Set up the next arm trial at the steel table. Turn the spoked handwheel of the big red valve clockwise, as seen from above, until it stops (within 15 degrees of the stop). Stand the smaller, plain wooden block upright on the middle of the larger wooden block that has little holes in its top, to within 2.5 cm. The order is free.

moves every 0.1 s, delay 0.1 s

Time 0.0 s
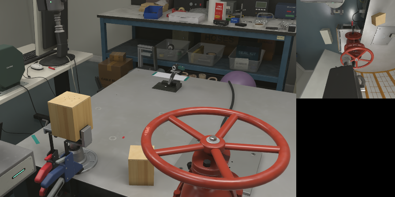C525 R443552457506600494521505598040e361522428

hold
B503500505
B511500518
B522500535
B532499550
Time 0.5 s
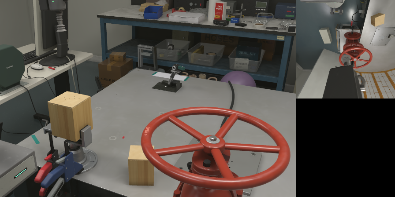C525 R446552460507600494516505599040e366522426

B538498560
B541497565
B539494565
B534493559
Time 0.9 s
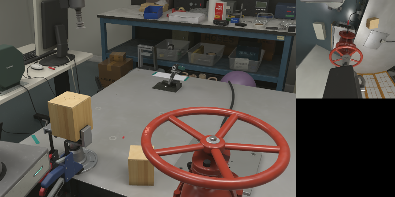C525 R457552470507600495496505600040e384522422

B527494547
B518494532
B508497515
hold
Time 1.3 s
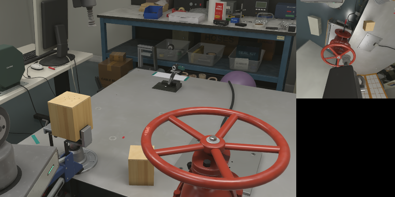C525 R461552475508600496486505599040e393522419

hold
hold
hold
hold
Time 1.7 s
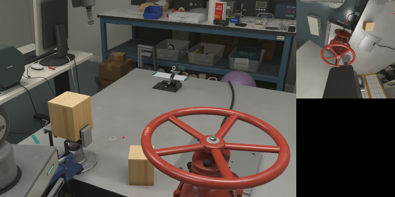C525 R460552475508600496486505599040e393522419

hold
hold
R508506505502503499500
R517512510504506497500
R527519515506509495500
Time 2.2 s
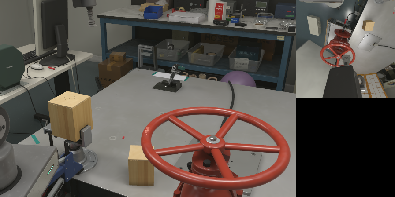C525 R462553476509600497488504599040e394522420

R534524519508512494500
R538528522510514493500
R540529523510514492500
R541528520510514492500
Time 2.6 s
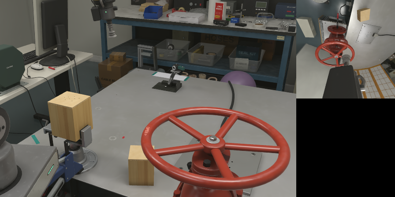C525 R476563483517598506505493600040e397522429

R543528518511514492500
R544528515511514492500
R545528512510514492500
R547527508510514492500
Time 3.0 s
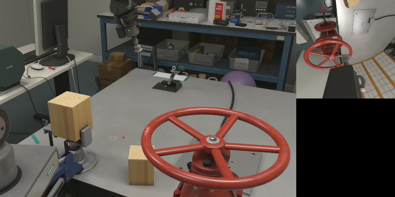C525 R494575491530594515524477594040e403523442

R548526504510514492500
R548524497511514492500e521512525
R548522491511514492500
R547519484510514492500
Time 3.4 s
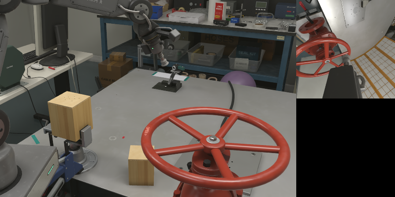C525 R515587492544587521540461583040e412528454

R546517477510515492500
R543514471510515492500
R541512467510514493500
R540511465510514493500
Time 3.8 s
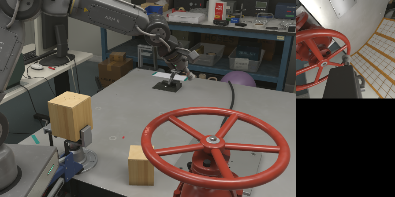C525 R537595481560577521552443564040e426534456

R540512464510514492500
R539514464510514492500e526512491
R538516464510514492500e527514489
R537519466510514492500
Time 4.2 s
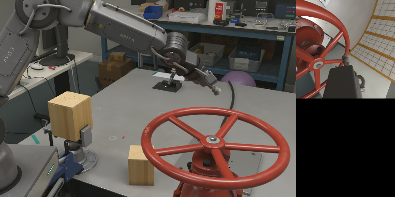C525 R554601465572567518556429543040e438539452

R535522467509514493500
R533524469507511495500
R530525473505506496500
R522520479503503497500e523516471
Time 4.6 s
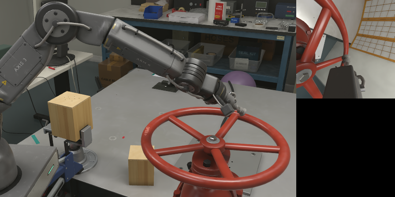C525 R569611450580559512555420524040e451548442

R514513487e514511479
R507506495e507506490
Re502502496
hold
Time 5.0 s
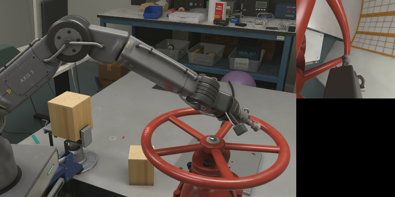C525 R574616445581557511554419521040e455551437

hold
R503507501500500501500
R507515502500500502500
R510520502499499503500
